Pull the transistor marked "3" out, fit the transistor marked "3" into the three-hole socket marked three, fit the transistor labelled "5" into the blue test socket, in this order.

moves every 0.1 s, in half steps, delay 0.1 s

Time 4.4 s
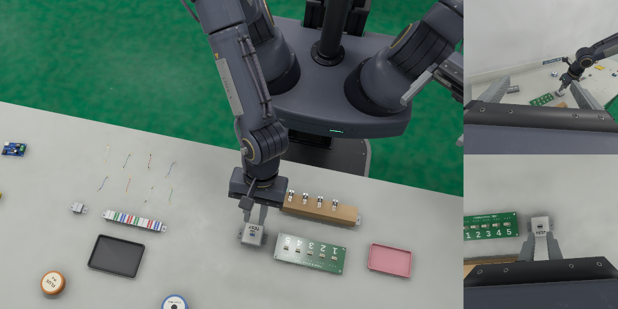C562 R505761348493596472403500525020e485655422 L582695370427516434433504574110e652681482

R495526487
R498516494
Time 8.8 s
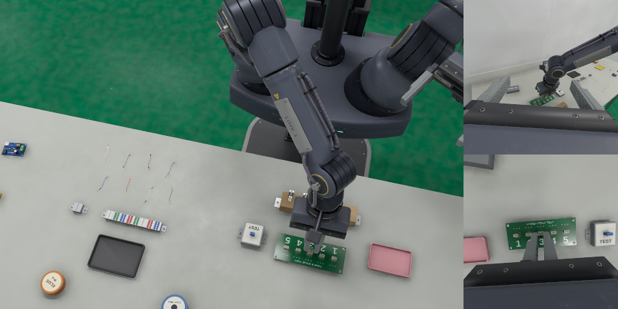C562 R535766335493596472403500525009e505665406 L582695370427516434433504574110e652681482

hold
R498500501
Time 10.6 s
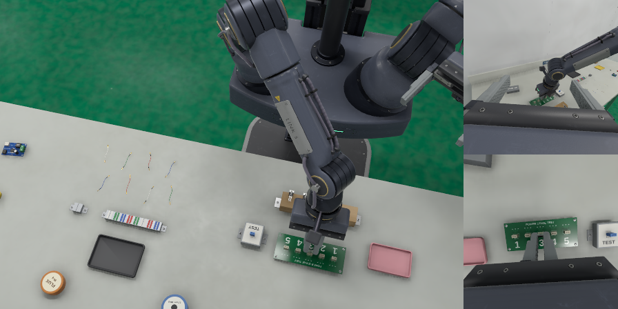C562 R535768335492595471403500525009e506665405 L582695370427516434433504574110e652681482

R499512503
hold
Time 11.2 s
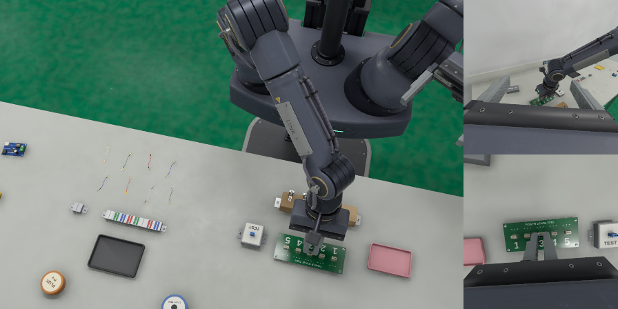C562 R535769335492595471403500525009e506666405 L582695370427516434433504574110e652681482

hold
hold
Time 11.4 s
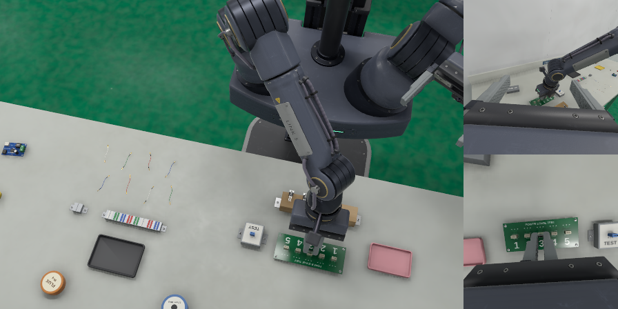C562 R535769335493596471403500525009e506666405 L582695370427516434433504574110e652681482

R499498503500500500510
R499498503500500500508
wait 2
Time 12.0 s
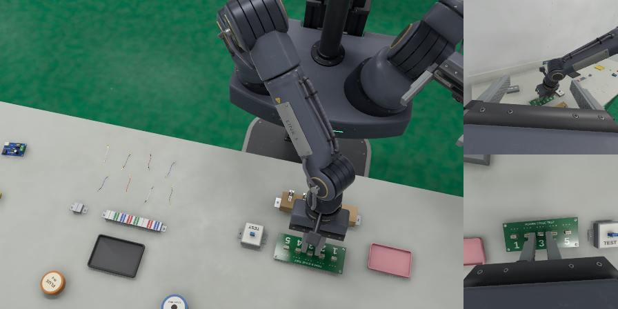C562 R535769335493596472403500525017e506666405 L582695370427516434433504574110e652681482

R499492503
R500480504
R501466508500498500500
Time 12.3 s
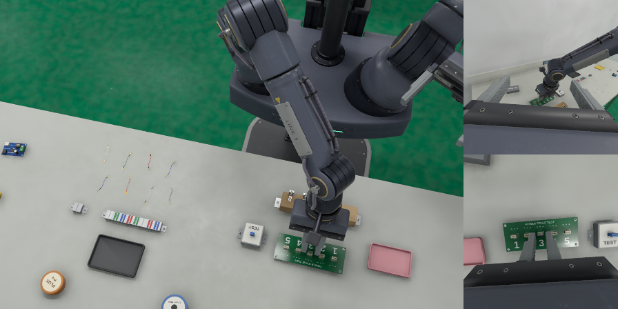C562 R535769335492596472403500525017e506665405 L582695370427516434433504574110e652681482

R503458514498496501500
R504462516497488503504
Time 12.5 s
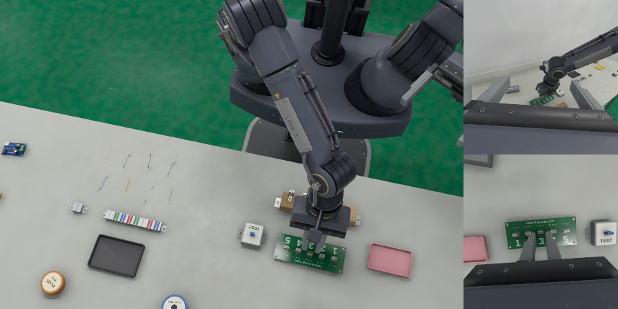C562 R535766335493596472403500525017e505664407 L582695370427516434433504574110e652681482

R502472516495478510500
R502480516494462517500
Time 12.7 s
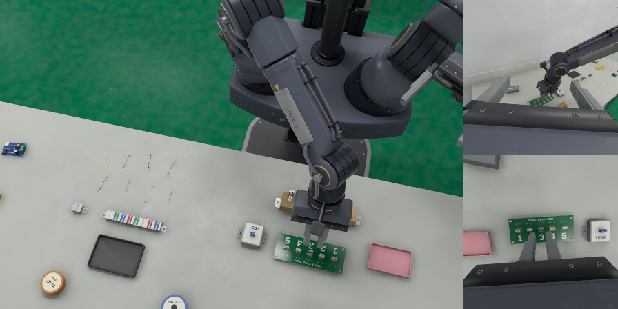C562 R536762337493595470403500522017e504662409 L582695370427516434433504574110e652681482

R502484518490446525500
R501484521488436532500
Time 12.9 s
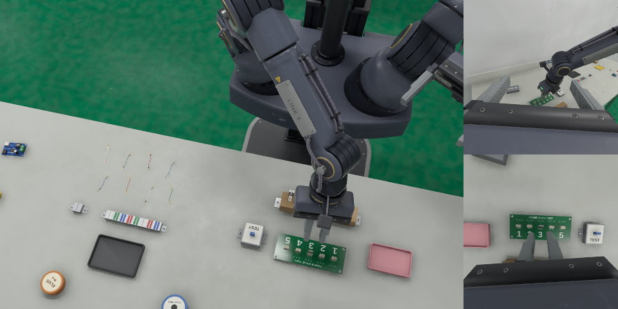C562 R536759339491594467401493508021e504660412 L582695370427516434433504574110e652681482

R501486521488432536500
R504486522487430541500e503486525
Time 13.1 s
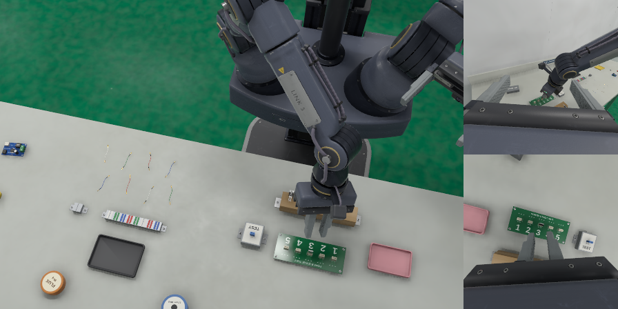C562 R536757341489591461403482485021e504658415 L582695370427516434433504574110e652681482

R506488521489430545500e506488521
R506488523490430548500
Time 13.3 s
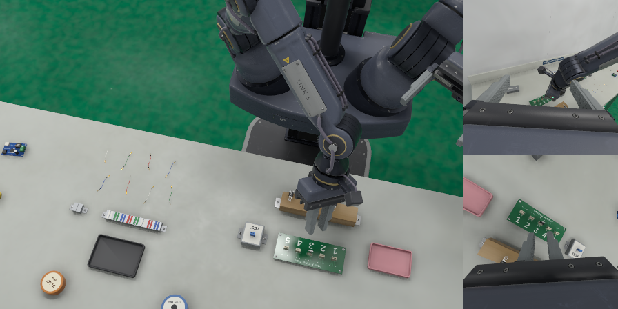C562 R537756343487587453414467462021e505656417 L582695370427516434433504574110e652681482

R508490523491432550500
R508490523492436554500
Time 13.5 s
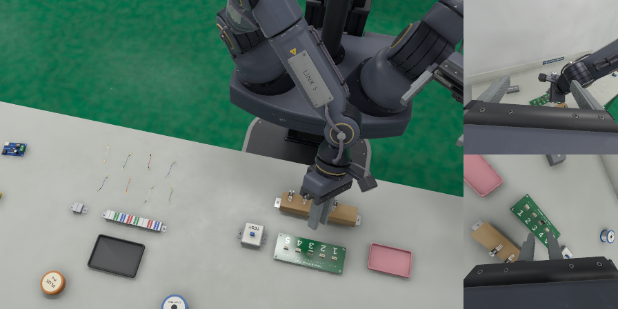C562 R538755345485583446434451443021e506655420 L582695370427516434433504574110e652681482

R511490524492436558500
R512492526492440558500
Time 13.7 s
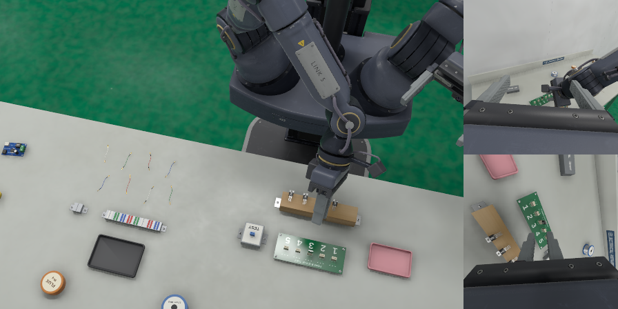C562 R539754347483578440461439431021e508654422 L582695370427516434433504574110e652681482

R513494525492442560500
R513494525494446560500
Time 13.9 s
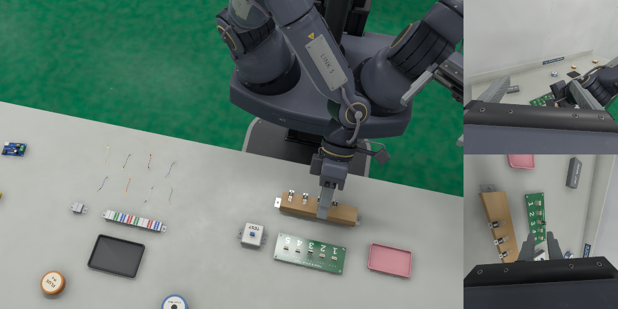C562 R540753350481572434492431428021e511653424 L582695370427516434433504574110e652681482

R516496526496448563500
R519498527495450568500
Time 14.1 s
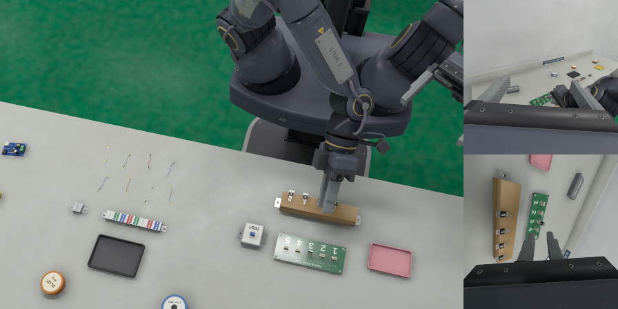C562 R542752352480566428522432431021e515653425 L582695370427516434433504574110e652681482

R521500528496452570500
R519504527498458569500
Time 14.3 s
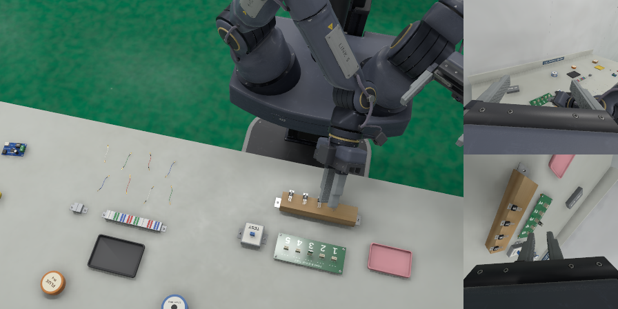C562 R544752354478562424544437436021e520654426 L582695370427516434433504574110e652681482

R519510527498462569500
R517516523498466563500
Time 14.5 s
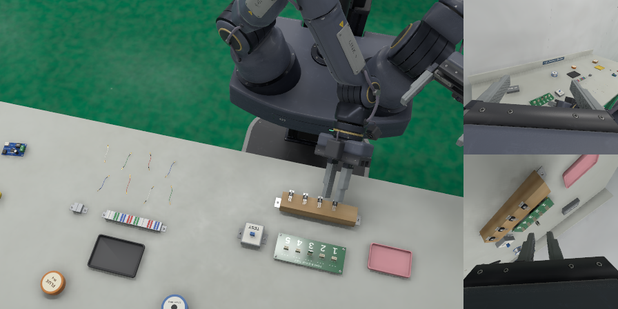C562 R546752357477555420569451447021e525655427 L582695370427516434433504574110e652681482

R516518520497472555500
R512522515497480544500
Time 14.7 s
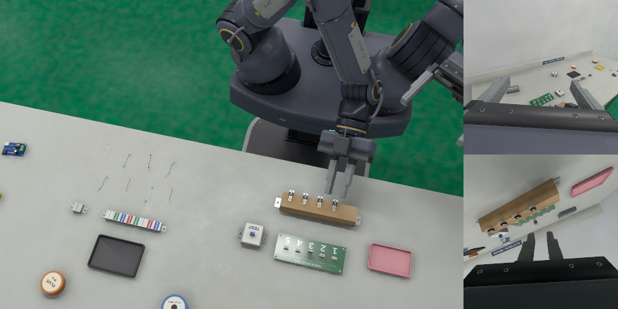C562 R549754360475547415588475460021e532657428 L582695370427516434433504574110e652681482

R506526511499486532500
R502526506499490522500
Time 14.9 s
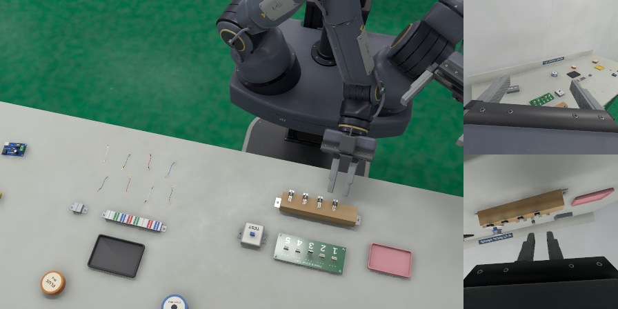C562 R550756362475543413593487466021e538660428 L582695370427516434433504574110e652681482

R501522502
R500514500
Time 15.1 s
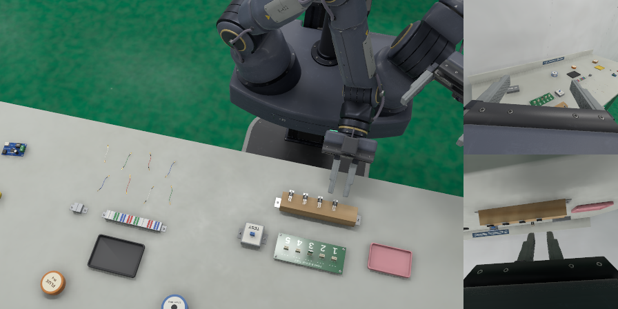C562 R551759363474539412596499471021e542663427 L582695370427516434433504574110e652681482

R498506501500500500500
hold
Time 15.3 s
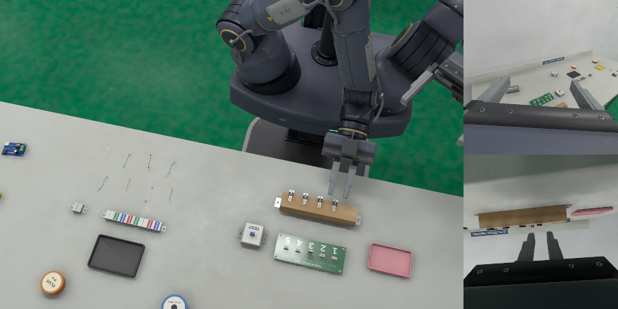C562 R551761363474539412596499472021e544664426 L582695370427516434433504574110e652681482

hold
hold
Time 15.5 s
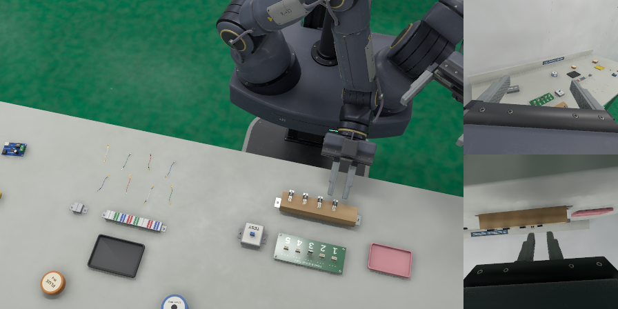C562 R551762363474539412596500472021e544664426 L582695370427516434433504574110e652681482

hold
R497504492
R494508485
R494512483
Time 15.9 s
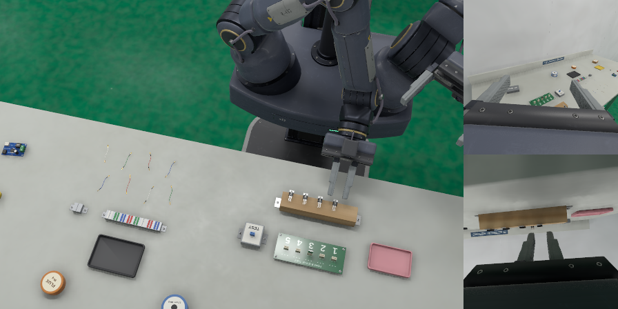C562 R551762362474539412596500472021e545665426 L582695370427516434433504574110e652681482

R494512485
R495512491
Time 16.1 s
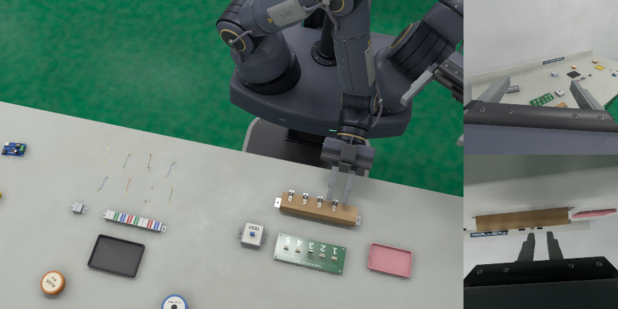C562 R550763360474539412596500472021e545666424 L582695370427516434433504574110e652681482

R497510497
hold
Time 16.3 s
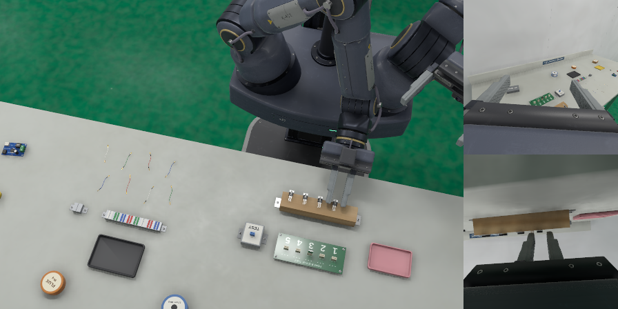C562 R550764359474539412596500472021e545667423 L582695370427516434433504574110e652681482

hold
R498500501500500500479
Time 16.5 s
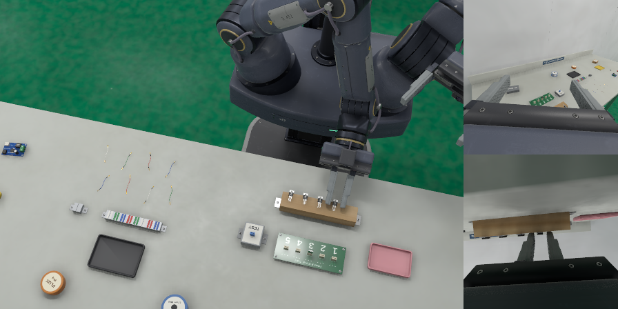C562 R550765359474539412596500472021e546667423 L582695370427516434433504574110e652681482

hold
hold
hold
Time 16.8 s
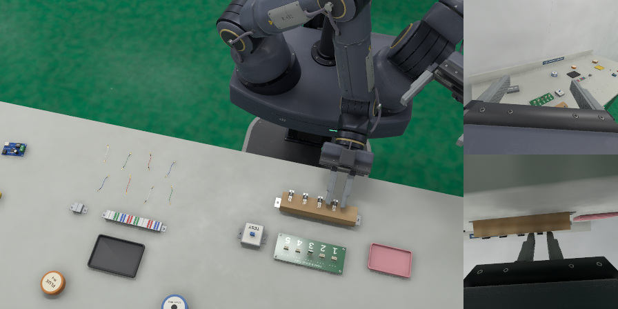C562 R550765359474539412596500472021e546667423 L582695370427516434433504574110e652681482

hold
hold
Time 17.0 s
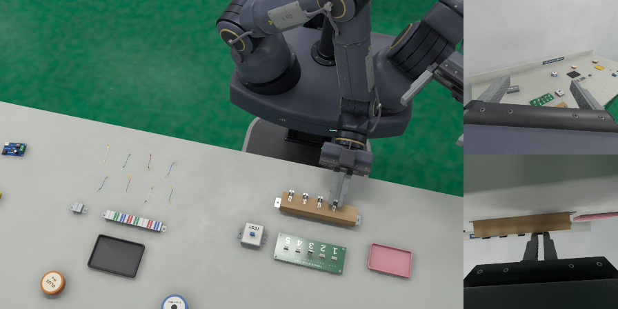C562 R550765359474539412596500472009e546667423 L582695370427516434433504574110e652681482

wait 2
R497490499
R496478500502502499500
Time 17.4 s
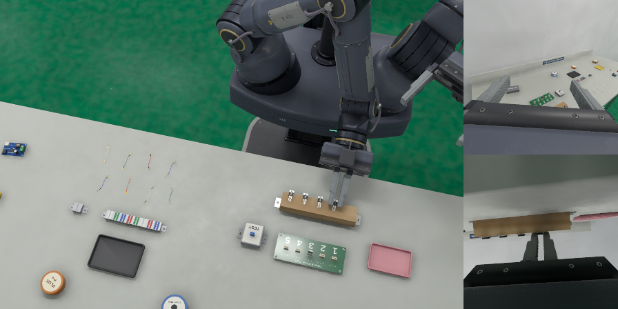C562 R550765359474539412596500472009e546667423 L582695370427516434433504574110e652681482

R491468499500506496500
R484464497500512487500
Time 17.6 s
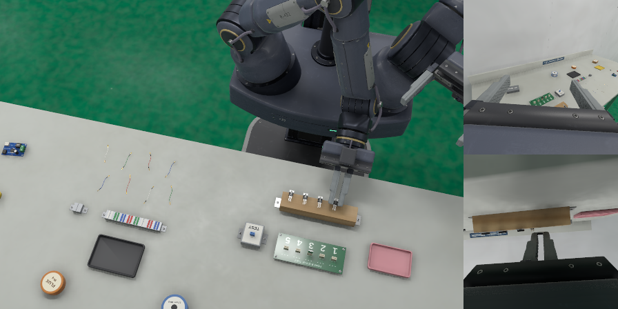C562 R549762358473540412596500471009e544666423 L582695370427516434433504574110e652681482

R479466495502524476500
R474472493502536465500
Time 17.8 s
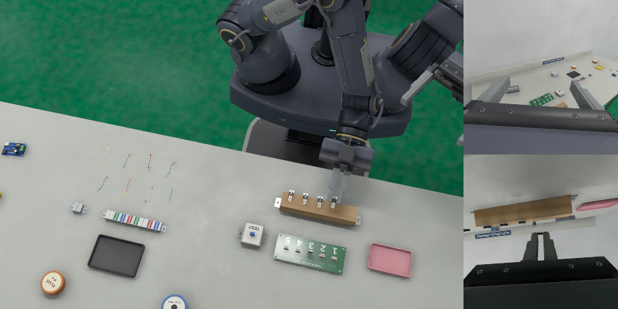C562 R548758358471541414594494466009e541663425 L582695370427516434433504574110e652681482

R469476490502548454500
R462478490502556448500
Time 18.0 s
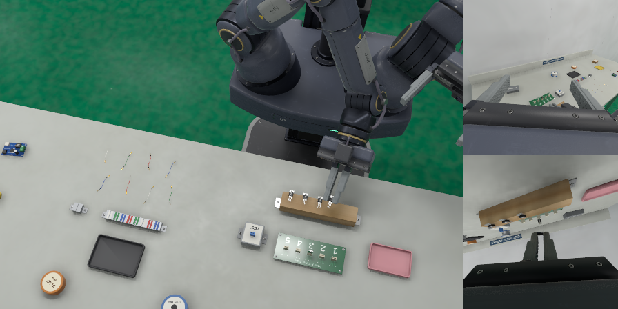C562 R546756357466545417588485456009e536660425 L582695370427516434433504574110e652681482

R457482488499560445500
R455486487498564443500
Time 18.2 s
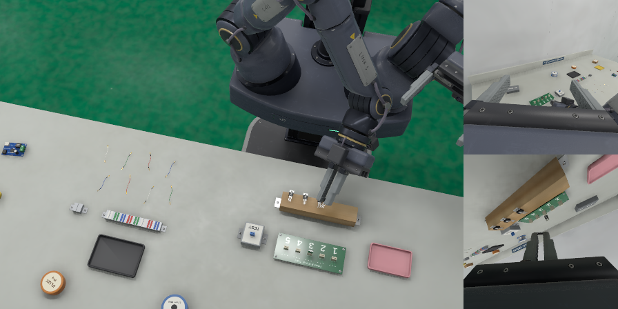C562 R541753356458555427568466435009e530658424 L582695370427516434433504574110e652681482

R450488486495566440500
R451490488494566443500
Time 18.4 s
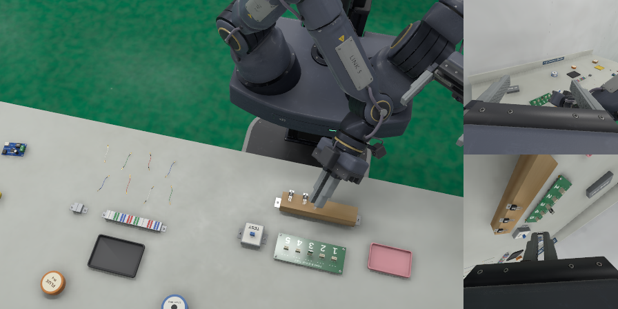C562 R536752354454564438541453422009e524656423 L582695370427516434433504574110e652681482

R449494489493566445500
R448496487491568446500
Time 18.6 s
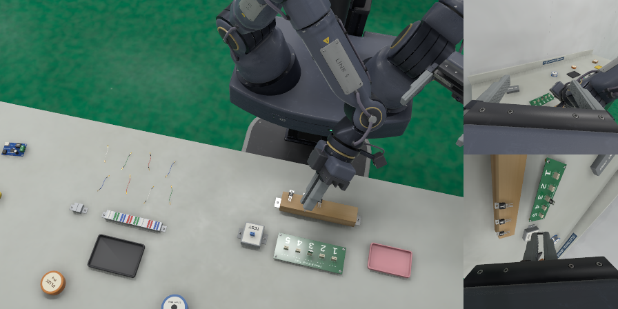C562 R531751353454572447511445417009e518655423 L582695370427516434433504574110e652681482

R448498487488568445500
R448500487487568447500
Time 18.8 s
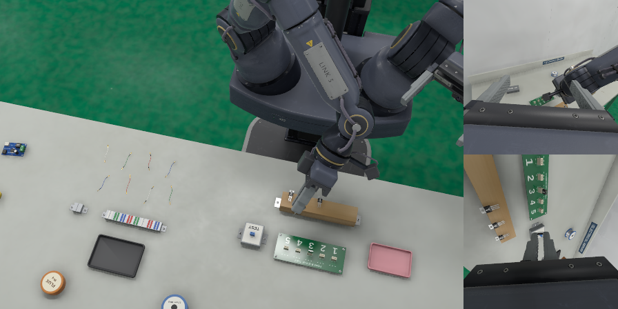C562 R527751352456577454486443419009e512654422 L582695370427516434433504574110e652681482

R449502489487568447500
R452504490486568450500
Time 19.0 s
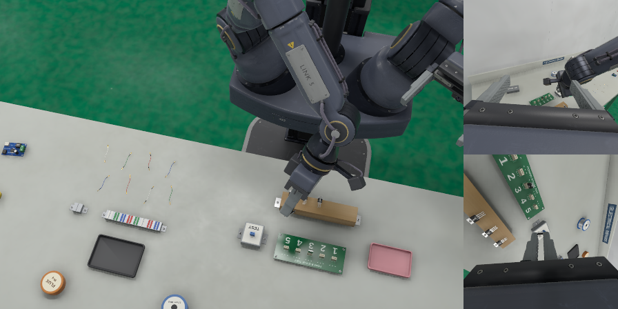C562 R520751350463584462448447433009e507654422 L582695370427516434433504574110e652681482

R455506489484568451500
R458508490484568451500
